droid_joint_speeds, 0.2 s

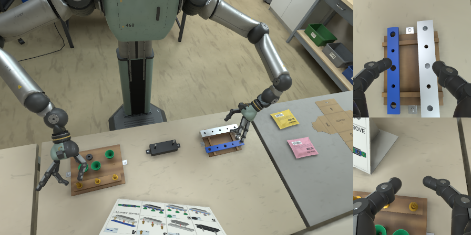R joints 48 72 -73 108 -13 -32 173, 649 -359 170, 81 6 -59, 15 -98 10, 29, tips 0 -24 145, 23 103 129, 0 22 147, -23 99 133. L joints 56 66 -62 76 -74 25 88, 534 375 144, 9 -61 -78, -98 9 -19, 56, tips 0 38 145, 23 -103 129, 0 -36 147, -23 -103 129. Torso joints 859. Base. Camera 910 -149 972, -47 27 -84, 27 95 15

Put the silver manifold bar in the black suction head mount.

[-0.88, -0.20, 1.13, -0.08, -0.27, -0.02, 0.01, 0.77, 0.000, 0.000, 0.000, 0.000, 0.000, 0.000, 0.000, 0.000, 0.000, 0.000, 0.006, -0.010, 0.00, -0.07, -0.03, -0.17, -0.03, 0.00, 0.12, 0.55, 0.000, 0.000, 0.000, 0.000, 0.000, 0.000, 0.000, 0.000, 0.000, 0.000, 0.000, 0.000, -0.007, 0.000, 0.000, 0.00]
